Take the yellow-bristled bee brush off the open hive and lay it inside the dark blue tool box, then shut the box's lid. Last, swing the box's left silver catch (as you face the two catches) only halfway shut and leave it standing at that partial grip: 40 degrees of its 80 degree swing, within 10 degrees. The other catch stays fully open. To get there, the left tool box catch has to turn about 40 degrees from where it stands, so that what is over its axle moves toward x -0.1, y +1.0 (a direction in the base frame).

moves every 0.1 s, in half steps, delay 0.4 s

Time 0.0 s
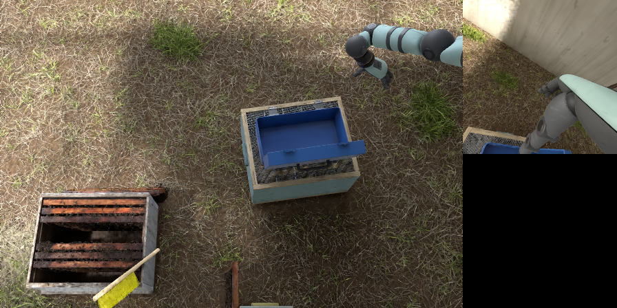C569 R628880478497600503599503487096t515488623i526605624m505606625r484606622l460602603e651792452

hold
R496506493502506501500t500501500i500499500m500499500r500499500l500499500
R491514483507514504500r500499500l500499500
R484524470510526507500t500503501i500498501m500497500r500498500l500499501
R481532461514536510500m500497500r500497500l501497502
R479536454515542511500r500498500l501497502
R478538449514544510500r500500499l500502499
R477536445512546510500t500501500i500498500m500499500r500499500l500501500
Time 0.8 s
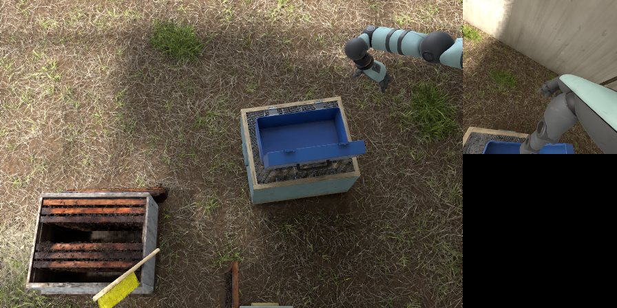C569 R626882476496600507598506479096t515489623i526604625m505605625r484605622l461601603e651793451

R480536444512546510500i500499500
R480534444512546510500t500501500i500499500r500498500l500498501
R482532442510548509500t500501500r500499500l500501499
R483530440506548508500t500502500i500499500r500498500l500499500
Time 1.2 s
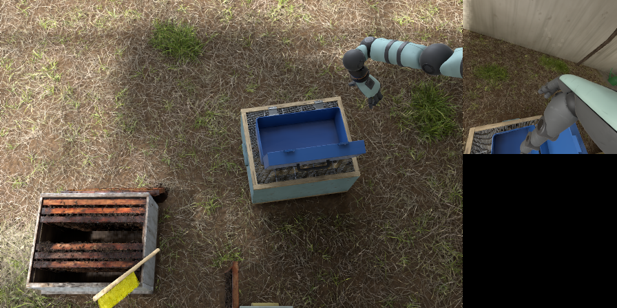C569 R621890466493598520585516450096t515491624i526603625m505603625r484603621l461600604e653800444

R485530439504548507500t500506501i500497501m500498500r500497500l501497501
R486528437504548507500t500502500i500498500r500498500l500502499
R486526435502550507500t500502500i500499500m500499500r500498500l500501500
R486524435500550506500t500508501i500496500m500498500l500498501
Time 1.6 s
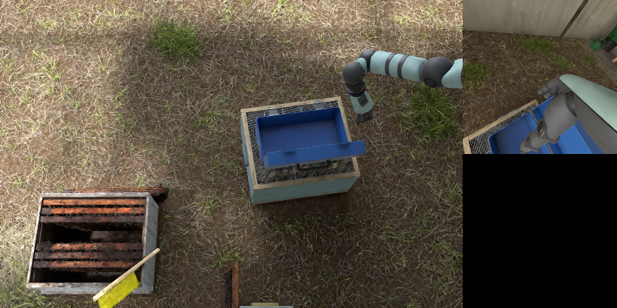C569 R617898453496595530560527425094t515493624i525601625m505602625r484601622l461599604e655807437

R488522436499548504500t500501500i500500499r500498500l500499501
R489518434497548503500i500499500m500499500r500498500l501497502
R489516434495550503500t500503500i500499500m500498500r500497500l501496502
R489514432493550502500t500500499l500501499
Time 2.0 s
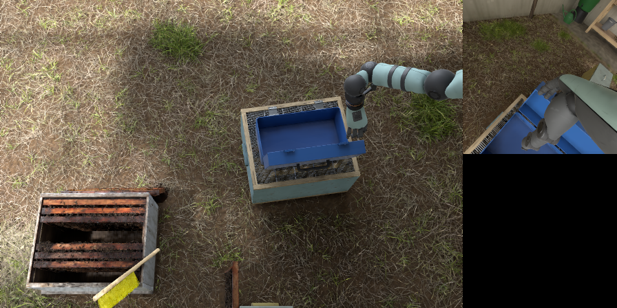C569 R614904439504594533527531409088t515497625i525599626m505601625r485598622l461600604e659813430

R492512431491548501500t500499500i500499500m500499500r500498500l500501500
R492510431489548501500t500507500i500495500m500497500l500498501
R492506431487548500500t500501500i500499500m500498500r500499500l501496502
R492502431485548500500i500498500m500495500r500498500l500499501
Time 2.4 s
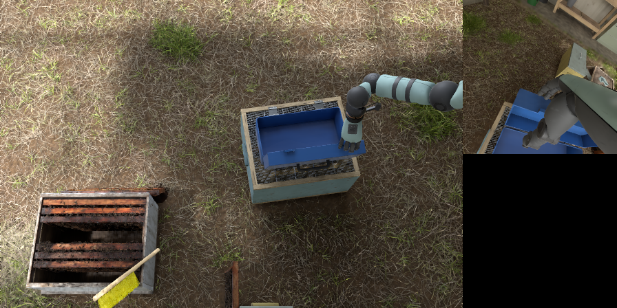C569 R612908424514595527490529405082t515501625i525596626m505598625r485595621l462595607e664819422

R494500431484546499500t500503500i500498500m500498500r500497500l500498501
R493496433480546496500t500510500i500494500m500497500l501497501
R493492433478546495500t499500500i500499500m500498500
R493488433478544497500t499500500i500499500r500499500l500498501
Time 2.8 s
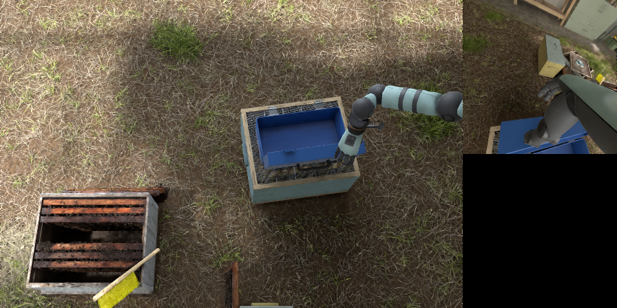C569 R610909410521597515459522411075t516504625i525593626m505596625r485594621l462594607e671824415

R500486433476542495500t500497500i500501500l500498501
R498482437475542494500i500499500m500497500r500498500
R496478438473542494500t500503500i500499500m500499500r500497500l500498501
R500474439471540493500t500500499m500499500r500498500
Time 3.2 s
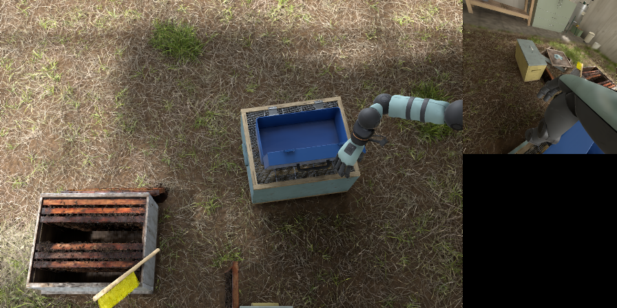C569 R608908392525596490428511432069t515506625i524590626m505592625r485591621l463591608e678828409

R502470440469538493500t500501500m500499500r500497500l500499500
R502464444467538492500t500508500i500495500m500496500l500499500
R504462447465536491500t500501500i500499500m500498500l500499500
R505460449465532491500i500497500m500497500r500499500l500498500
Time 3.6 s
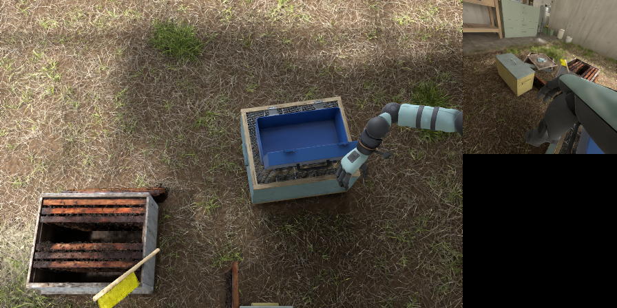C569 R608904378523592467412505453069t515506625i524589626m505590625r485589621l463589609e687831404

R506458454466530489500t500498500i500501500m500499500l500499500
R507462462469526491500m500500501r500498500l500498500
R506470473475518492500t500506500i500499500m500499500
R505482485484510497500t500501500i500499500m500498500
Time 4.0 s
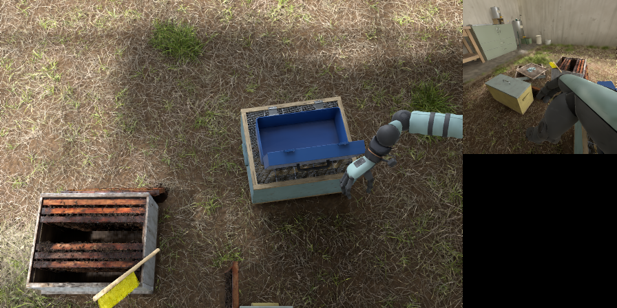C569 R608895363513577437402503482062t515510625i524587626m505588625r486587621l464587609e697832399

R500492494494504500500t500501500m500499500
Rt500498500i500498500m500498500
Rm500499500
hold
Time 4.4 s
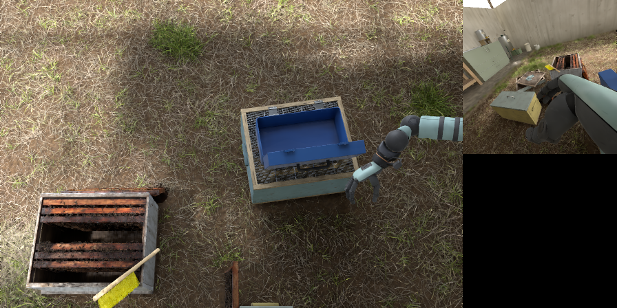C569 R609886355506561421400507498060t515511625i524586626m505586626r486585621l464584609e704833397

Rt500499500 B501501499
B503504497
B506508494
B510513491
B513517489
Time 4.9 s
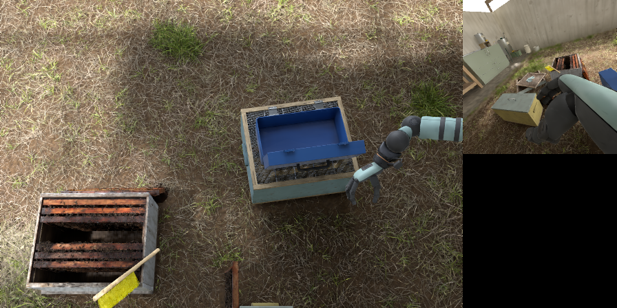C569 R609886355505560420400507499059t515510624i524584626m505585626r486585621l464584609e705833396

B516521486
B519524483
B523528480
B526531478
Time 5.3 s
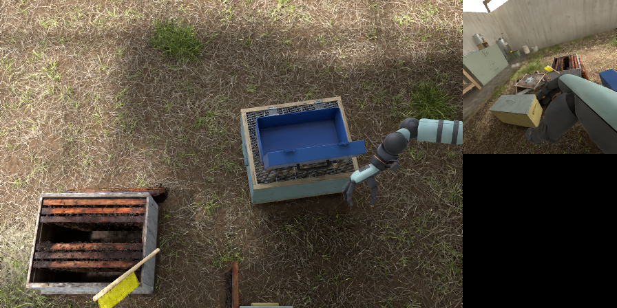C569 R606886353504560420400507500060t515510625i524584626m505585626r486585621l464584609e703833393

B528534476
B530537474
B533541471
B535544469
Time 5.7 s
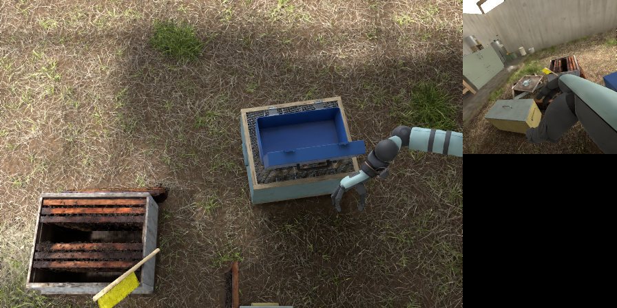C569 R596886348500560420400507505060t515510625i524584626m505585626r486585621l464584609e694833383

B537546467
B539547466
B541549465
B543551463
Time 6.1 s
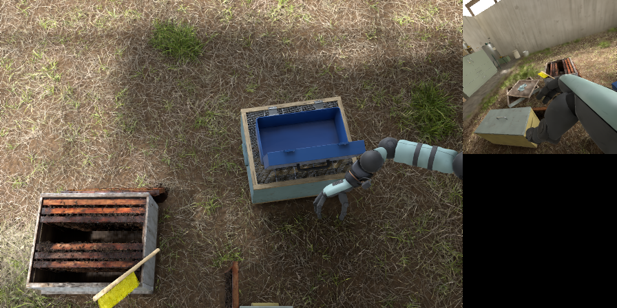C569 R578886341493560420401507514060t515510625i524584626m505585626r486585621l464584609e679833367

B544553462
B545555461
B546555461
B546555460
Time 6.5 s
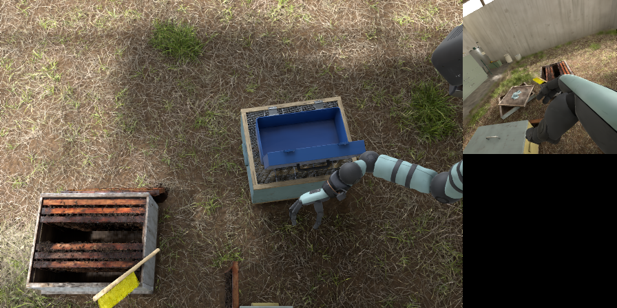C569 R555886334485560422403507524060t515510625i524584626m505585626r486585621l464584609e659833350

B546556460
B547556460
B546555460
B546555460
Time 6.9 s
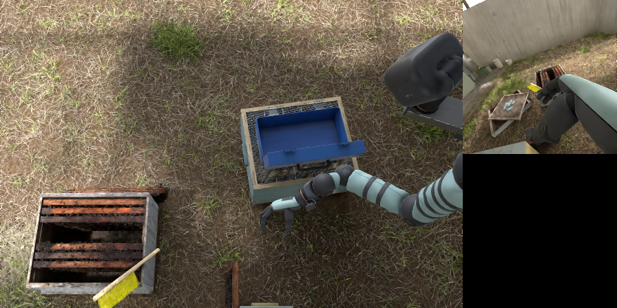C569 R525886328474560424407507537060t515510625i524584626m505585626r486585621l464584609e633833332

B545555461
B544554462
B543552463
B542550464
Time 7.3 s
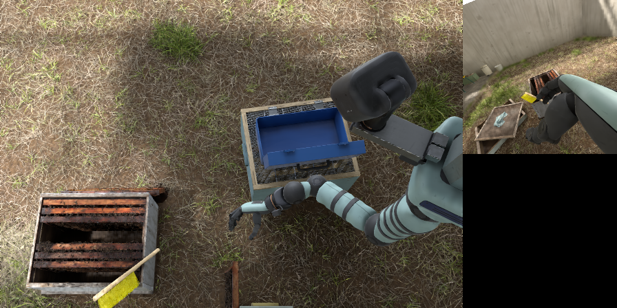C569 R496886327465560428413507548060t515510624i524584626m505585626r486585621l464584609e604833317

B540548465
B538546467
B536544469
B534542471
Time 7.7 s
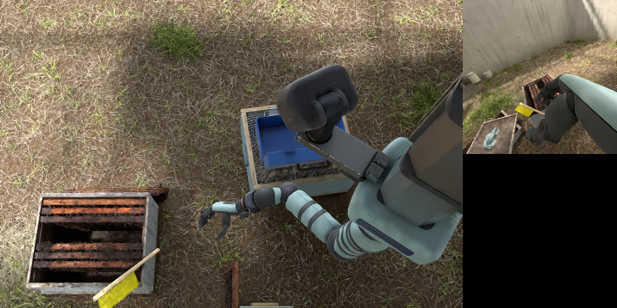C569 R469886328457560433419507558060t515510624i524584626m505585626r486585621l464584609e575833306

B531539473
B529536475
B526532477
B523529479
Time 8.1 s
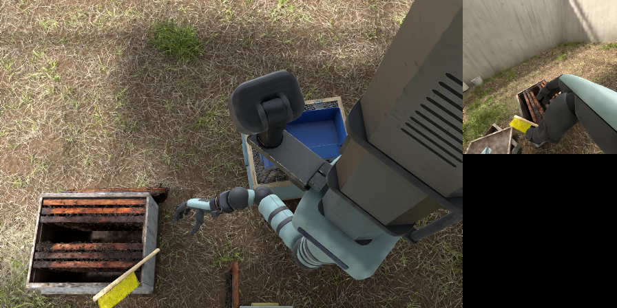C569 R447886333450560437425507566060t515510625i524584626m505585626r486585621l464584609e549833300

B520525482
B517521485
B514518488
B511514490
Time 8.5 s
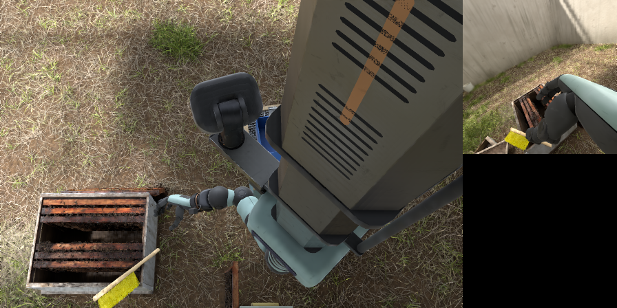C569 R431886337446560441430507571060t515510625i524584626m505585626r486585621l464584609e528833297

B508510493
B504506496
hold
hold
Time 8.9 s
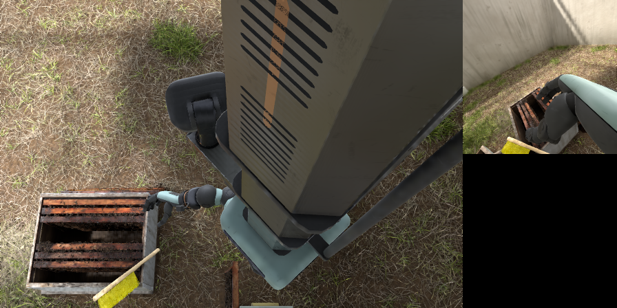C569 R420886341443560444433507574060t515510625i524584626m505585626r486585621l464584609e516833296

hold
hold
hold
hold
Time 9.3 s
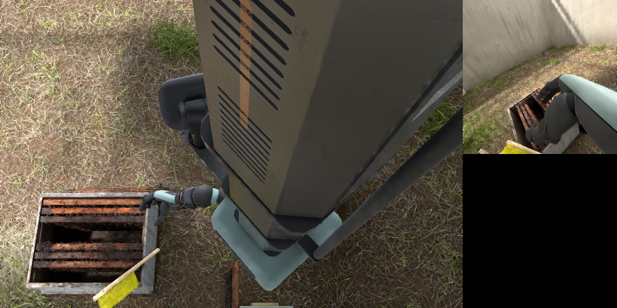C569 R418886341443560444434507575060t515510625i524584626m505585626r486585621l464584609e512833295

hold
R500506500e500506500
R500516500e500516500
R500524500e500526500
R500532500e500534500
R500540500e500538500
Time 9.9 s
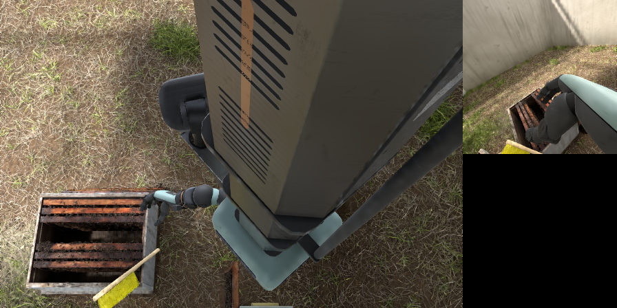C569 R418886341443560444434507575060t515510625i524584626m505585626r486585621l464584609e512833295

R500548500e499540502
R500550500e499540502
R500544500e500540500
R500538500e500540500
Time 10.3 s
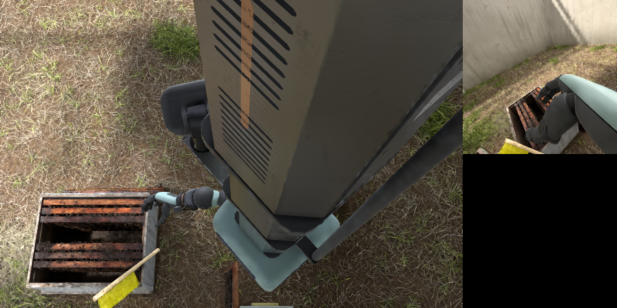C569 R418892341443560444434507575060t515510624i524584626m505585626r486585621l464584609e512838295

R500538500e500540500
R500542500e500540500
R500540500e500540500
R500538500e500540500
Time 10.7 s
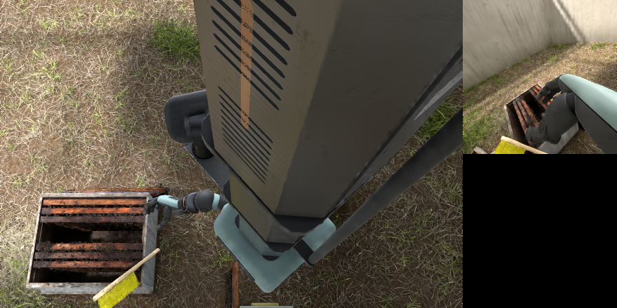C569 R418903341443560444434507575060t515510624i524584626m505585626r486585621l464584609e512847296

R500538500e500540500
R500540500e500540500
R500540500e500540500
R500538500e500540500
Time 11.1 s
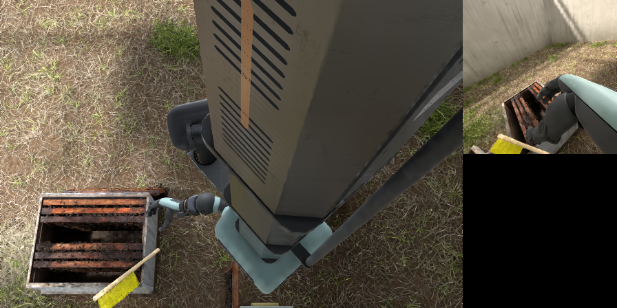C569 R418912341443560444434507575060t515510625i524584626m505585626r486585621l464584609e512856296

R500538500e500540500
R500542500e500540500
R500540500e500540500
R500538500e500540500
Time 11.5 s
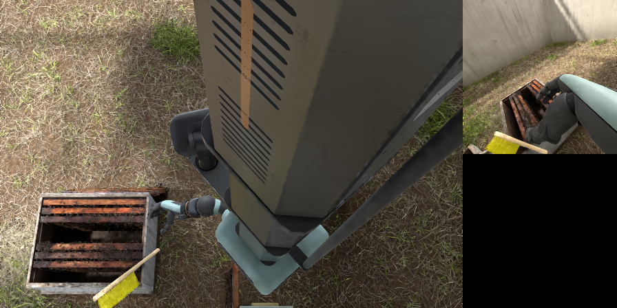C569 R418921341443560444434507575060t515510625i524584626m505585626r486585621l464584609e512865296

R500538500e500540500
R500540500e500540500
R500540500e500540500
R500540500e500540500
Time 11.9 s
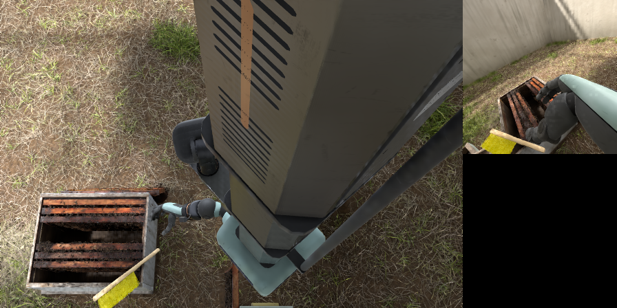C569 R418929341443560444434507575060t515510624i524584626m505585626r486585621l464584609e512874296

R500540500e500540500
R500540500e500540500
R500536500e501540498
R500530500e501540498
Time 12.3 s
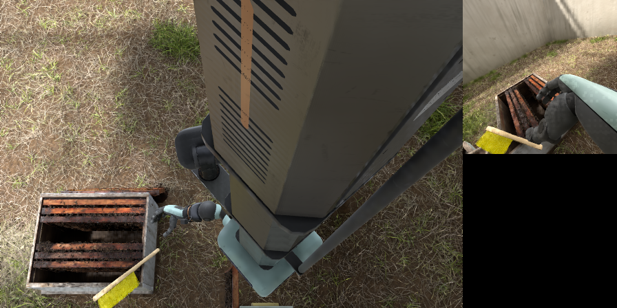C569 R418939341443560444434507575060t515510625i524584626m505585626r486585621l464584609e512883296

R500522500e501534496
R500514500e501520498
hold
hold
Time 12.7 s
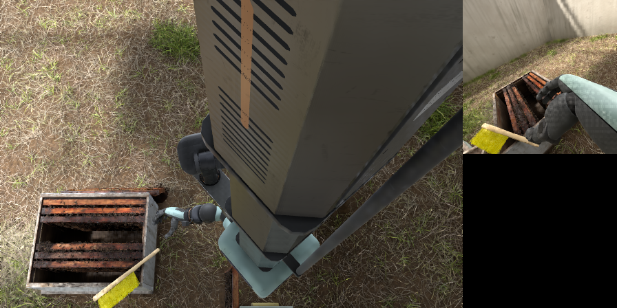C569 R418947341443560444434507575060t515510625i524584626m505585626r486585621l464584609e512892296

R499518496500502500500m500499500r500499500
R498538493500506500500t500503500i500499500r500497500l501497500
R498560487502510501500t501513499i500494499m500496499
R499576483502514501500t500502500i500498500m500497500r500498500
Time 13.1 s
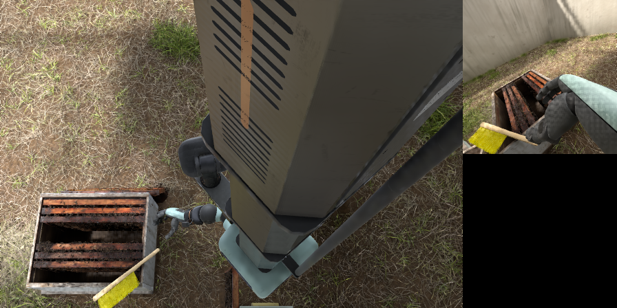C569 R418949341443560444434507575060t515510625i524584626m505585626r486585621l464584609e512896295

R499584483502516499500t500501500i500497500m500496500r500497500l500498500
R499588483504516499500t500503500i500497500m500498500r500495500l501496500
R498582485504514499500t500501500i500499500r500499500l500499500
R498570487502512499500t500501500i500497500m500497500r500497500l501497500
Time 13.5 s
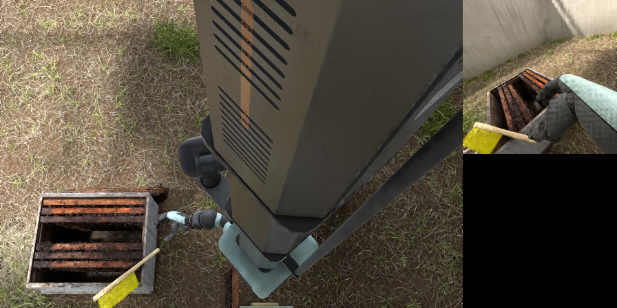C569 R418959340440560448438506579049t515517624i524581625m505582625r486582621l465582609e513896294

R497550491502508501500t500503500i500497500m500498500l500498500
R498532493500506500500t500501500i500499500m500499500r500499500l500499500
R499516498t500502500i500499500m500499500r500499500
Rt500499500
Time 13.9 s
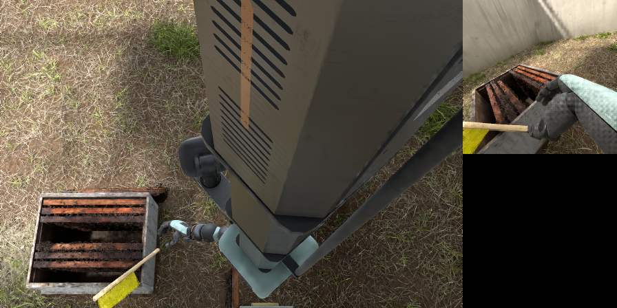C569 R417977336434561456447505585047t515517624i523579625m505579625r486579621l465579609e513896295

hold
Rl500499500
R499500498502500499500m500499500
R490500491507496490500
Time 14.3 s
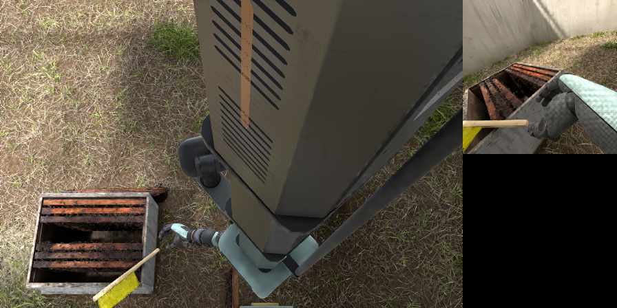C569 R417983335433562459450504587043t515518624i523576625m505577625r487577621l466578609e510896298

R478500483514492481500i500499500r500499500
R466498475520490475500
R460496473523490472500t500501500m500499500r500499500l500499500
R461496471526488470500t500504500i500498500
R461498471526488470500t500501500i500499500m500499500r500499500
R459498471524488470500l500499500
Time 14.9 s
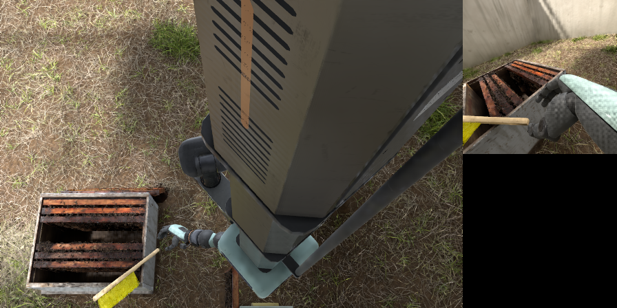C569 R415984334437567460449504586043t515518624i523576625m505576625r487577621l466577609e511896296

R459500471524488470500t499500500i500499500m500499500r500499500
R466508475520490475500t500503500i500498500r500499500l500498500
R477516480517492480500t500509499i500496500m500499500r500497500l501497500
R489522488513496485500t500502500i500498500m500498500
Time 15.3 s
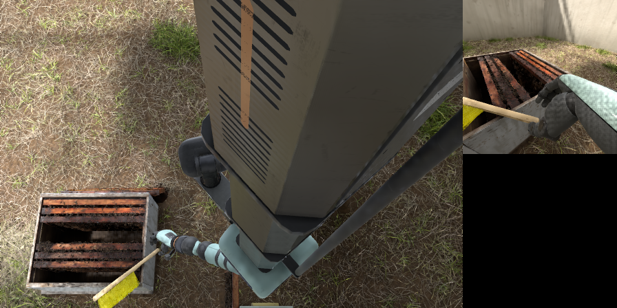C569 R407984328460587471441500581039t515520624i523574625m505575625r487575621l466576609e510896296

R492526493507498490500t500504499i500497500r500497500l501497500
R493526496504498493500t500498500i500499500m500499500r500499500l500499500
R494522498506498495500t500501500i500498500m500497500r500497500l501497500
R497514497t500502501i500495500m500496500r500495500l501495500
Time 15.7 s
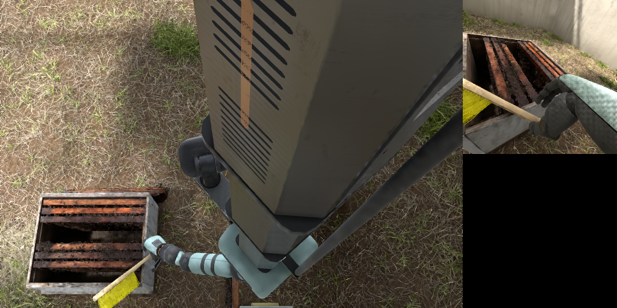C569 R400986322479596482435500576035t515523624i523572625m505574625r487574621l466574609e500895297

Rm500496500
Rt500504500i500495500m500496500r500495500l501495500
Rt500505500i500495500m500496500r500495500l501495500
Rt500505500i500495500m500496500r500495500l501495500
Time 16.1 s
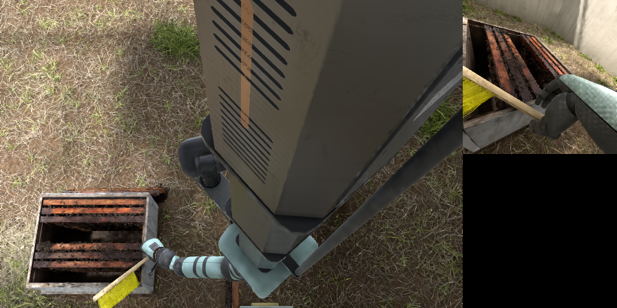C569 R399992321485598487434500575031t515524624i523570625m505572625r487571621l467571609e492894297

Rt500504500i500495500m500496500r500495500l501494500
Rt500500499i500499500m500496500r500495500l501494500
Rm500495500r500495500l501494500
Rm500495500r500499500l501494500
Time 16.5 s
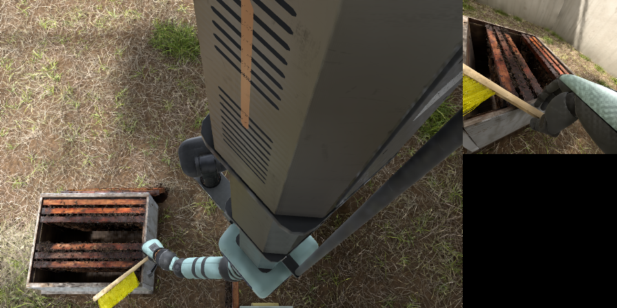C569 R399992321486598488434500575021t515529624i522563625m505566625r488564621l468564610e491894297

Rm500495500r500501500l501495500
Rt500501500m500495500l500499500
Rt501509498i500495498m500499499r500499500l500501499
Rt502525492i499487495m500496497r500497499
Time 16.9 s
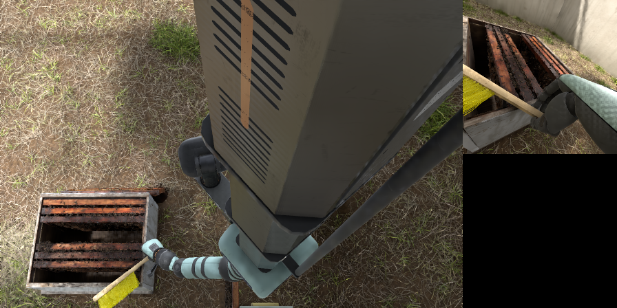C569 R399992321486598488434500575017t515529624i522561626m505561625r488559622l470557610e491894297

Rt504537484i499482493m500492495r500495498
Rt505538482i498481492m500489495r500495498l500498499
Ri498479491m500488494
hold
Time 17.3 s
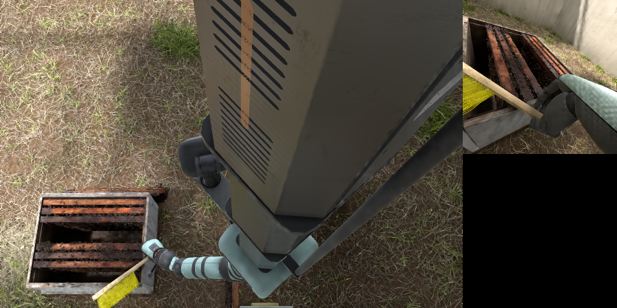C569 R399992321486598488434500575015t515528624i522560625m505558626r488559622l470555610e491894297

hold
Rl500499500
hold
R500496500
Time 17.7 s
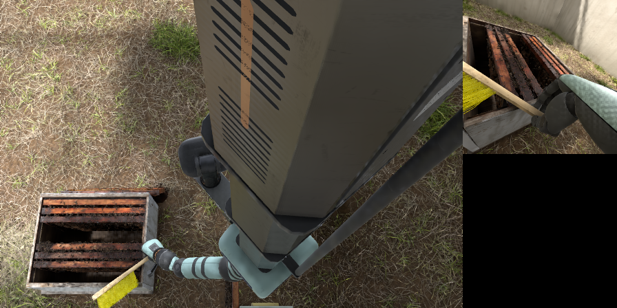C569 R399992321486598488434500575012t515532624i522559625m505558625r488558621l470555609e491894297

R499478502
R502456501
R502442501498500499500
R502434499498500501500
R500424500494498506500
R504414501488494511500
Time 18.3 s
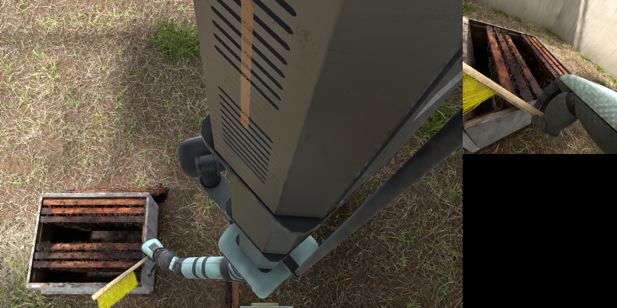C569 R399990321486598487434500575012t515532624i522559625m505558625r488557621l470556609e493894297

R507402504480492517500
R509392505477492520500
R509388505477492522500
R506390502477492522500
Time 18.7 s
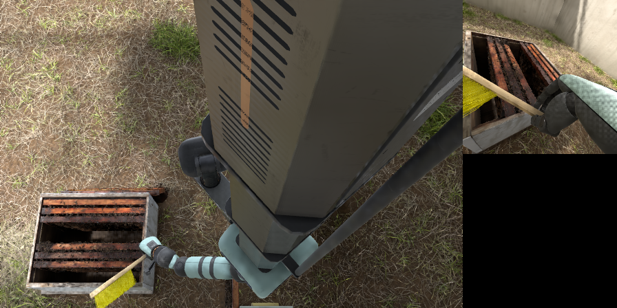C569 R399975321484598485433500574012t516532624i522559625m505558625r488557621l470555609e502896296

R506394502477492522500
R506398502477490520500
R506400502477490520500
R505398504477492520500
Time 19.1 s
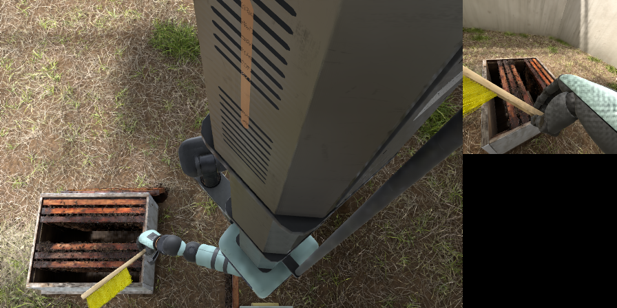C569 R401952321472591470429502570012t516532624i522559625m505558625r488557621l470555609e514896294

R506400502475492520500
R506402502475490520500
R503414503478490516500
R501438502484492512500t503536482i498478490m500489495r500497499l501499500
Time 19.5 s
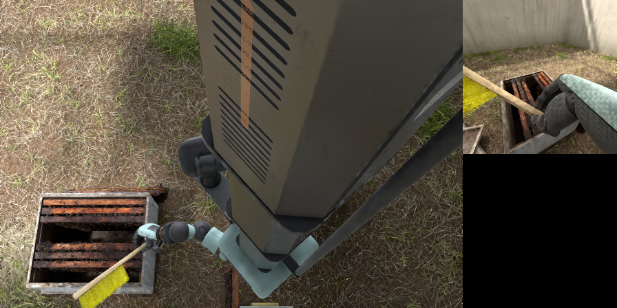C569 R402928321461580454424501565012t516532624i522559625m505558625r488557621l470555609e514896294

R501464498489496507500
R501486498
R501496498l501498499
hold
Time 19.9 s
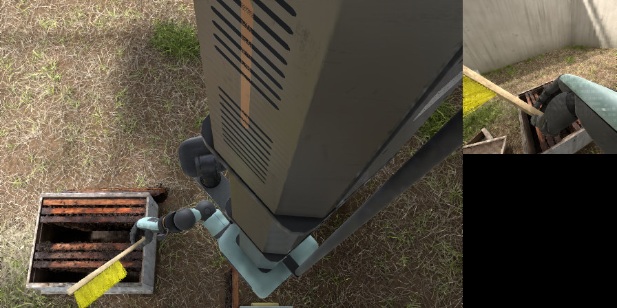C569 R403907321454566440421500561012t516532624i522559625m505558625r488557621l470555609e507896301

hold
hold
hold
B500498502
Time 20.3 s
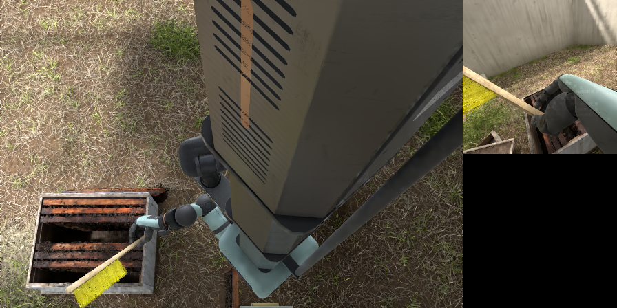C569 R404902320454562437420500559012t515532624i522559625m505558625r488557621l470555609e506896303

B500495505
B499491508
B499487511
B499483515
B500479519
